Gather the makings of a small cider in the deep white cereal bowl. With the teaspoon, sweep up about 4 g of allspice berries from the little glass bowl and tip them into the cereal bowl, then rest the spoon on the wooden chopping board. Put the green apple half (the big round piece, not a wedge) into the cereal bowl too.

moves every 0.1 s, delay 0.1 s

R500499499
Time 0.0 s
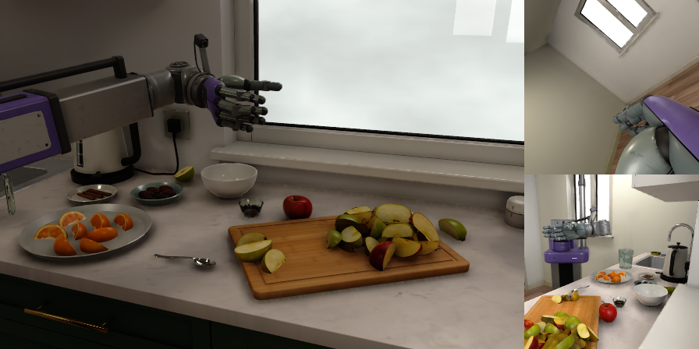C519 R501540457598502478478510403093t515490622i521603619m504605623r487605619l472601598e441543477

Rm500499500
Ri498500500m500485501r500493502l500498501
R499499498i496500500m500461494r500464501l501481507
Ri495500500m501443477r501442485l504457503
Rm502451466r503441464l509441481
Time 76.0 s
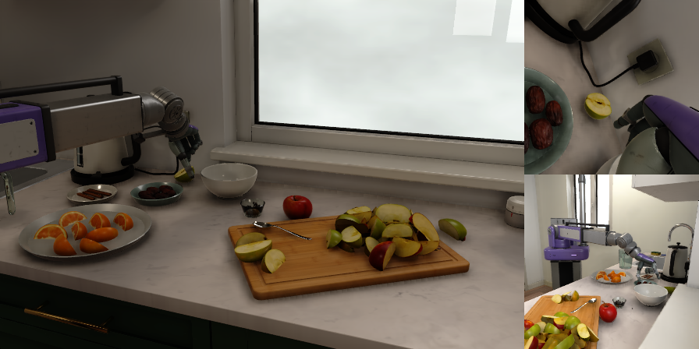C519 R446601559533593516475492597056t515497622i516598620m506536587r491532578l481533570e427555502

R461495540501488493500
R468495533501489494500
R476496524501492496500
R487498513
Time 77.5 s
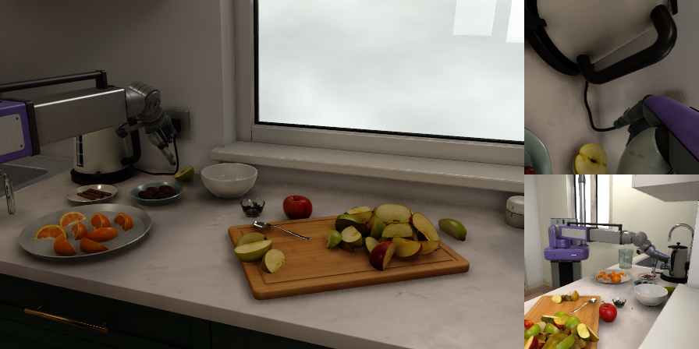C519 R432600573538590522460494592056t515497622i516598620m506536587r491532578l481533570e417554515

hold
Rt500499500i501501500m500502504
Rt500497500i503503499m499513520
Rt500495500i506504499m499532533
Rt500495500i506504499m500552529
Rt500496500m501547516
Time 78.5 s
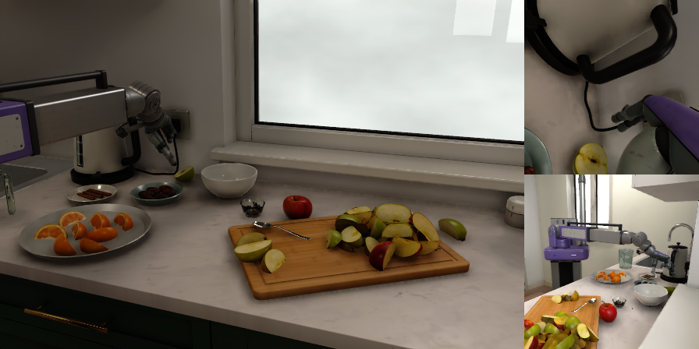C519 R432600573538590522460494592093t515490622i523604619m506603623r491532578l481533570e417554515

R502502502t500505500i500496502m500496500
R504505505499501500500m500496500
R508510511497503501500t500501500i500499500m500501500
R510514515496505502500t500505501i500498501m500497500r500499498l501500499
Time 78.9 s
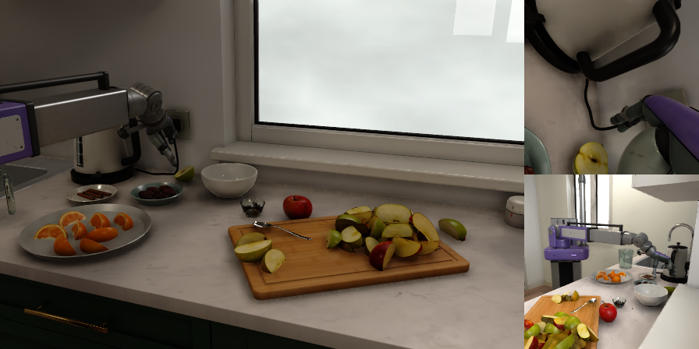C519 R433601575538590521461495592091t515494622i523600620m506600623r491532578l481533570e417555516

R512517517496505502500t500501500m500499500r500500499l501500500
R512517516497505501500t500501500i500499500
R511517511498503501500t500506500i500497501m500498500r500499498l501499499
R508516507t500498500i501500500m500501500r499500500l500500501
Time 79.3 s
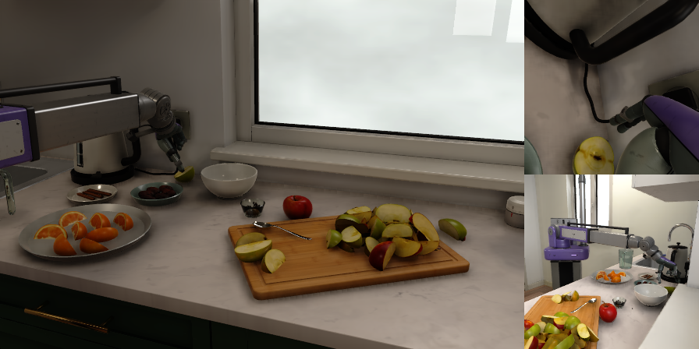C519 R438609582537592513467499595086t515497623i523598621m506598623r492531577l482532570e421560527

R507515503500501500500t500499500m500501500r500500501
R506514502i500501500
R505512501
R504508500500500500500
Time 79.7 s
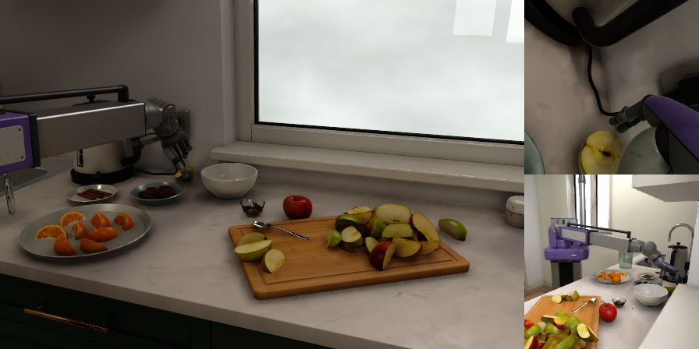C519 R440615583537592513468500595087t515496623i524598621m506599623r492531578l482532570e423564528

hold
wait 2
Rt500501500i500497501m500498500
Rt500504500i500493502m500494500
Rt500508500i500491502m500491500
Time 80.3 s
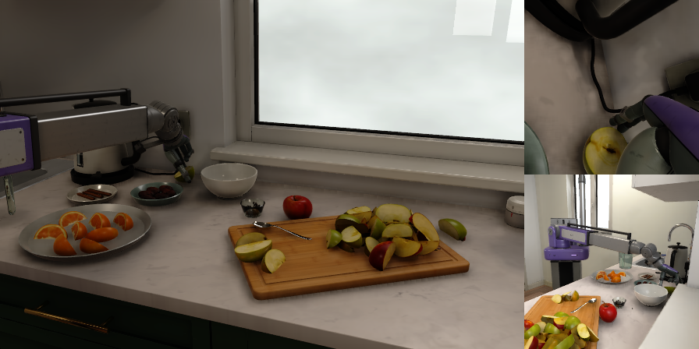C519 R441616583537592513468500595087t515497623i524597621m506599623r492531579l482532571e424566529

Rt500510499i500490501m500489499
Rt500509500i500490501m500489500
Rt500509500i500489500m500489500
Rt500496500i500501500m500490500
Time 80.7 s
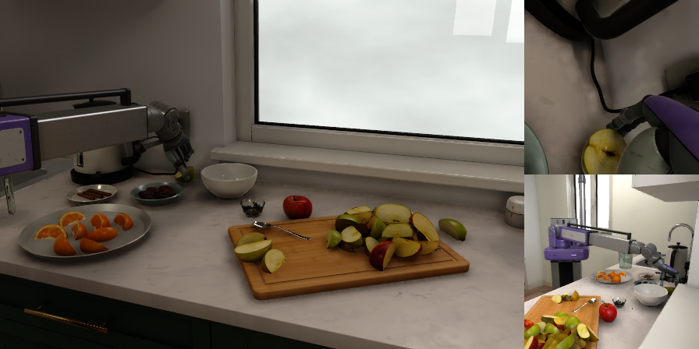C519 R441616583537592513468500595065t515506622i524586623m506586623r492531579l482532571e424566529

Rt501500500i500501500m500500499r500500499
Rt501507500i499499500m500500499r500499497l501500498
Rt500512499i499496500r500499496l502499496
Rt500509500m500497500r500499496
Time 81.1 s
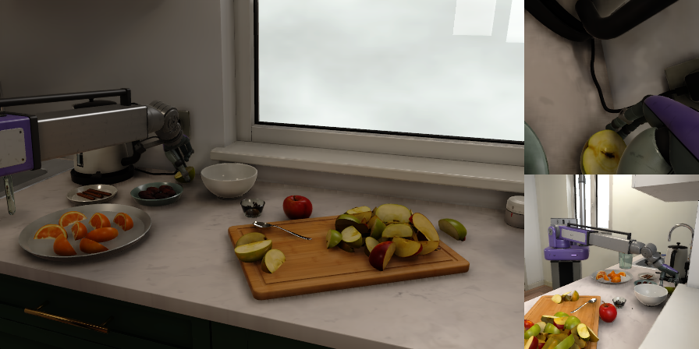C519 R441616583537592513468500595064t515505622i524585623m506583623r492531578l482532570e424566529

Rt499509499i500492500m500493500r500499496l502499496
Rm500492499r500499496l501499496
Rm500493499r500499496l501499496
Rr500499496l501499496
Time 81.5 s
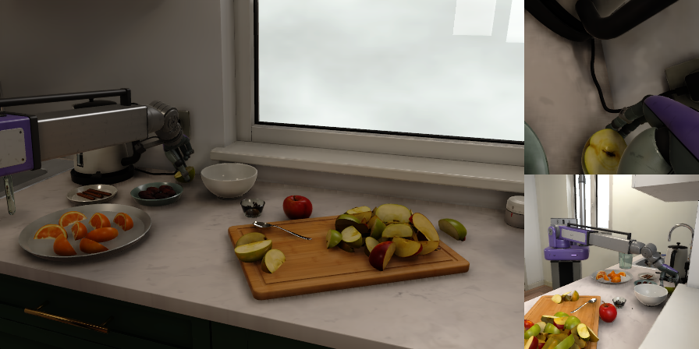C519 R441616583537592513468500595062t515507622i524584623m506583623r492530573l483531564e424566529

Rr500499496l501500497
R500495499r500499496l501500497
R499490498r500499496
R498480495r500500496l500501498
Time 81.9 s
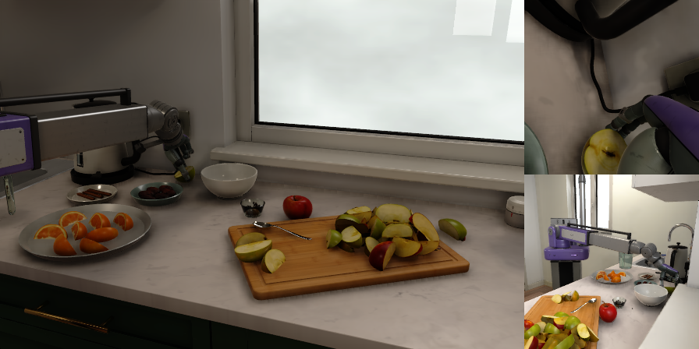C519 R441616583537592513468500595061t515507623i524584623m506583623r492528568l484530559e424566529

R497473493
R497466490
R497464488r500500497
R499464487500502500500
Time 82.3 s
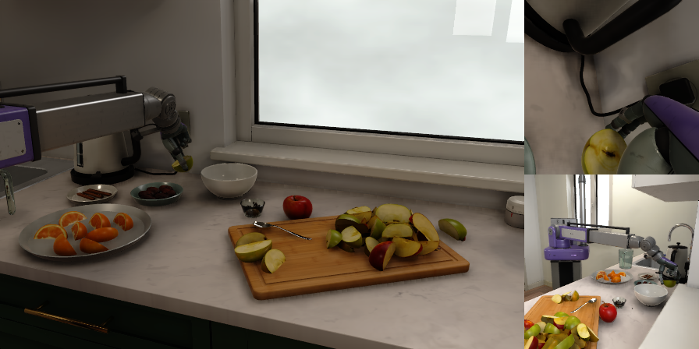C519 R440606581537592513468500595061t515507623i524584623m506583623r492528566l483531557e423558526

R502469486500504500500
R511477485500509500500
R519485483500513500500
R526493482500518500500
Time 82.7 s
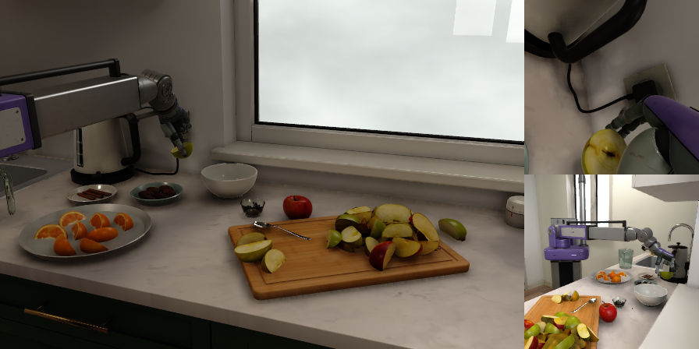C519 R443595576538592510475500597061t515507623i524584623m506583623r492528565l483531557e423548522

R529497481500520500500
R531499481500521500500
R532499482500521500500
R532499482500521499500
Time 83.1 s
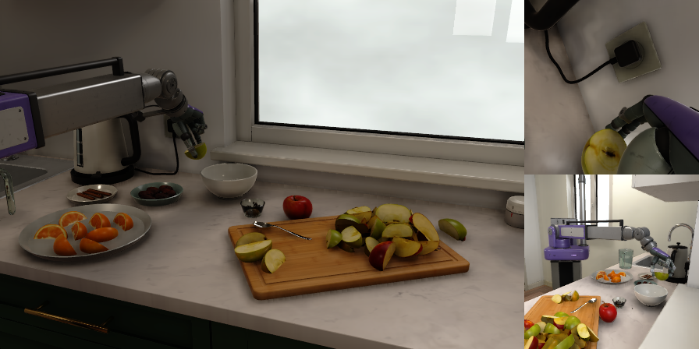C519 R454594569538592500501500600061t515507623i524584623m506583623r492528565l483531557e426547518

R532499481500521499500
R531498481499521499500
R532499481499521500500
R531500482500520500500
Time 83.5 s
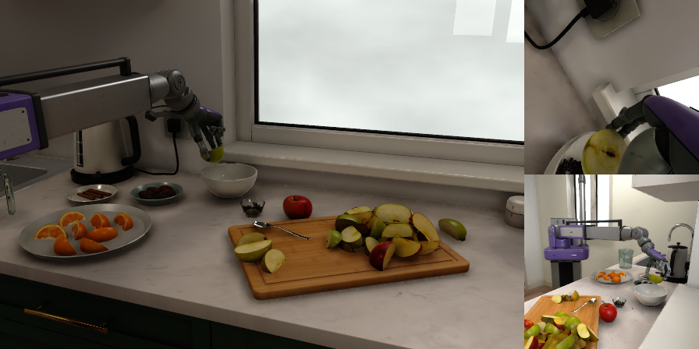C519 R466594562537592489528500596061t515507623i524584623m506583623r492528565l483531557e430547517

R529502483500519499500
R522507486500515499500
R515511490500511499500
R508513494
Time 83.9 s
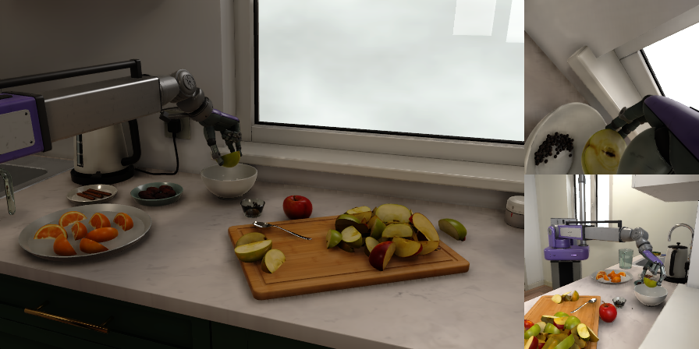C519 R477597556534592481549500587061t515507623i524584623m506583623r492528565l483531557e436548517

R503511497
R500507499
R499502499
hold
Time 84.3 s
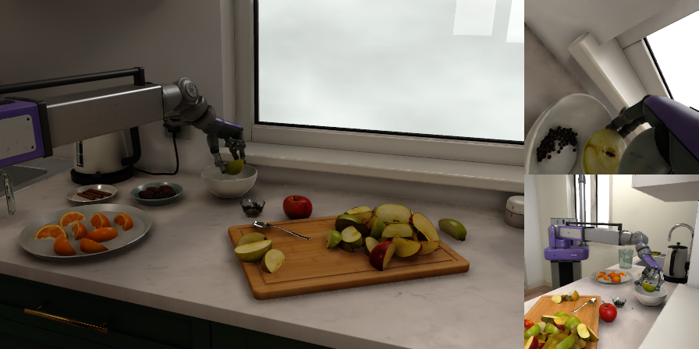C519 R478601555534592480552500585061t515507623i524584623m506583623r492528565l483531557e437553518

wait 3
R499498499
hold
hold
R499503499
R500508498
R500516498
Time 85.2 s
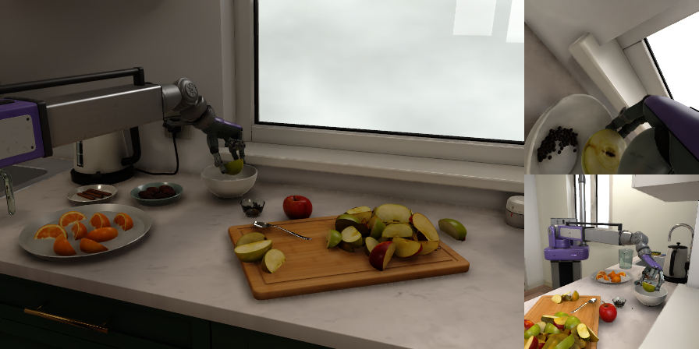C519 R478601555534592480552500586061t515507623i524584623m506583623r492528565l483531557e436553518

R501521498
R500523498
R500520498
R500514498
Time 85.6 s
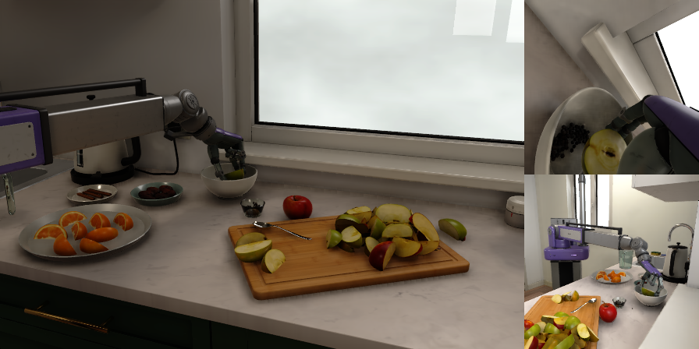C519 R478609555534592480552500586061t515507623i524584623m506583623r492528565l483531557e437560517

R500509498
R500506499
R500503499
hold
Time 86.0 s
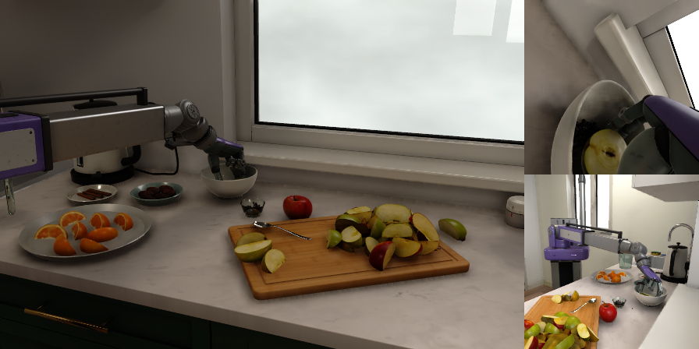C519 R478614555534592480552500586061t515507623i524584623m506583623r492528565l483531557e437564517

hold
hold
hold
hold
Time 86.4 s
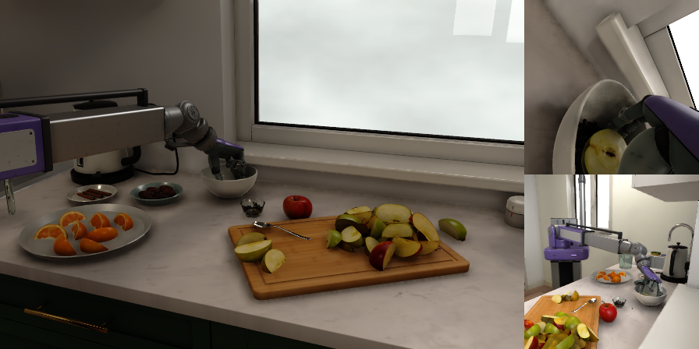C519 R478614555534592480552500586061t515507623i524584623m506583623r492528565l483531557e437564517

Rt499509499i499494500
Rt499504500i500497500m500497500r500500499
R499499499500501500500t501500500i501500500m500501500r500500499
Rt500499500i500501500r499500500
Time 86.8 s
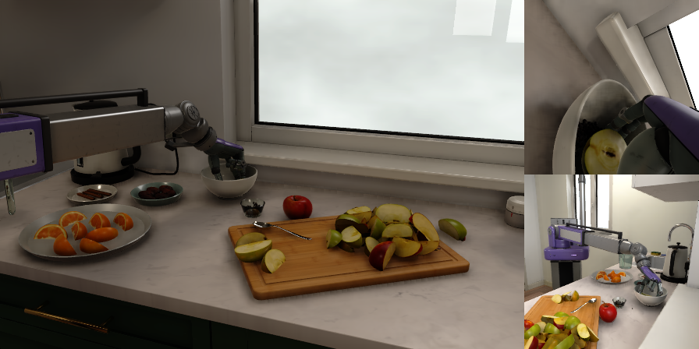C519 R478614555534592480552500586062t515507623i524584623m506583623r492528565l483531557e437564517

Rr499500500
Rt500499500i499501500m500501500r500500499
Rt500500499i500499500m500499500r500500499
R500496499t500497500i500503500m500503500
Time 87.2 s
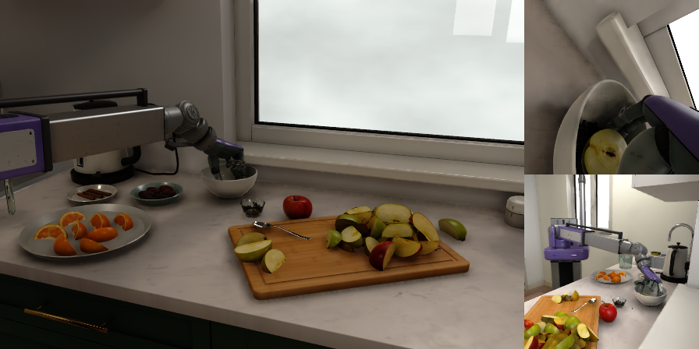C519 R478614555533592480553500585065t515505623i524586623m506585623r492528565l483531557e437564518

R500494499t500493499i500508499m500508500r500500503l500500502
R500489499i500509499m500509500r500499505l500500509
R499485498t500498500i500505499r499502508l500500506
R499479498t500501500r499501506l500500506
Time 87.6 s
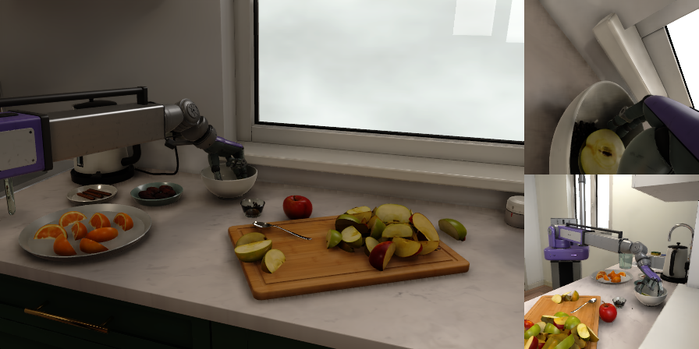C519 R478612555533592480552500585080t515499622i524594622m506593623r492528570l483531562e437562518

R499473498t500502500l500502507
R498467497r500501503
R495463492r500501502
R489462484t500497500i500503499m500504500r500501502
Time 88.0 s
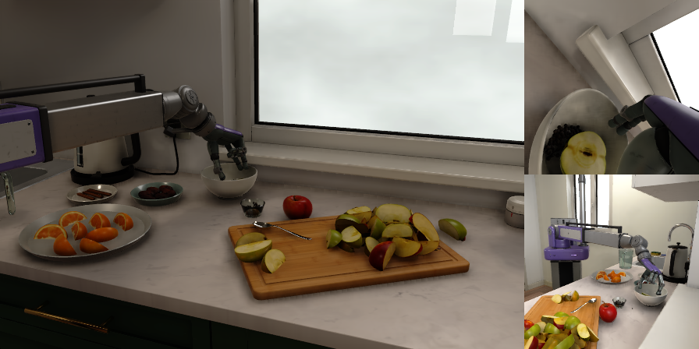C519 R478602554533592480552500585079t515501622i524594622m506594623r492530576l482532568e436552517

R483463476t500493500i500506498m500508500r500501501l500500502
R476466467t500490500i500509498m500510500
R473470462
R476476466
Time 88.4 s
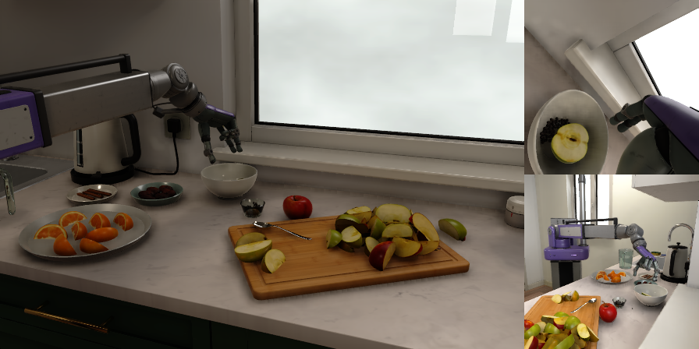C519 R471589545534592480552499585093t515492622i524602620m506603623r492531578l482532570e429541505

R482483475
R490490487
hold
hold
